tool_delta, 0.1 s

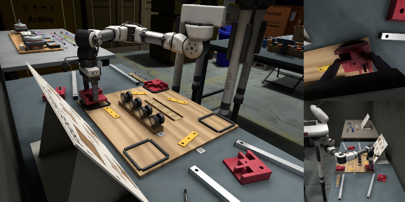R -239 370 786, -1 100 0, -58 0 81, 89. Base. Camera 420, 2 45 89, 100 -5 0

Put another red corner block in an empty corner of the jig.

R495500506500500500490 B500500500
